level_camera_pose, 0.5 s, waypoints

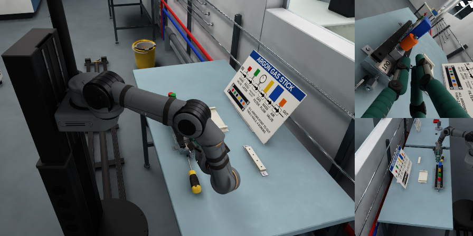R 75 757 912, -25 19 95, -7 -98 17, 13. Base. Camera 846, 0 59 81, 100 0 0
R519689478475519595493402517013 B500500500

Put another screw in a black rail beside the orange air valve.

R518691480476518595494402517010
